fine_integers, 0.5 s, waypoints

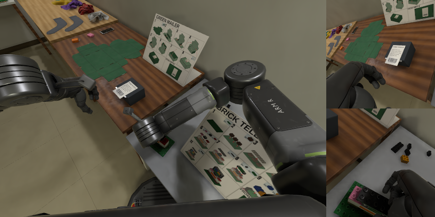R 347 13 92, 4 23 -97, 73 -67 -13, 27, tips 16 17 107, 16 75 108, 7 44 68, -10 42 59, -22 40 54. L 378 220 281, 0 0 -100, -100 -1 0, 44, tips 15 -17 124, 24 -76 125, 6 -76 125, -10 -40 66, -22 -40 59. Base. Camera 85 -4 635, 58 -4 -81, -7 -100 0
34712,1324,9208,-26916,-11708,-1944,2675,1564,1748,10743,1619,7485,10813,651,4361,6797,-1028,4242,5897,-2218,4041,5361,37834,21997,28081,22311,-22091,32,4436,1478,-1687,12428,2423,-7609,12544,636,-7637,12508,-979,-4028,6597,-2164,-3957,5923,0,0,0

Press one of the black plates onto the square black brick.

32547,2842,9155,-27218,-11810,1004,2833,1548,1744,10648,1597,7664,10805,651,4373,7403,-1024,3968,6389,-2103,3890,5911,37849,22100,28045,22309,-22088,29,4460,1466,-1699,12429,2420,-7615,12542,632,-7698,12503,-984,-4023,6563,-2125,-3953,5862,-6,3,-1
